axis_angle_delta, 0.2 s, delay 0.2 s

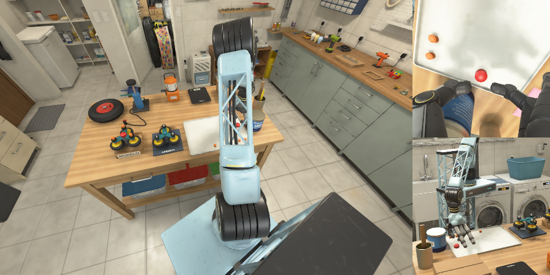R 552 -489 940, 0 0 -100, 100 1 0, 37, tips 0 -31 158, 30 125 157, 0 29 160, -30 125 157. Camera 4 160 1710, 54 -37 -76, -56 -83 0

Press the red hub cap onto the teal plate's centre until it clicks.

position: 0.0 -0.1 -0.9; gripper: 3.7; thumb: 0.0 0.0 0.0; index: 0.0 0.0 0.0; middle: 0.0 0.0 0.0; ring: 0.0 0.0 0.0
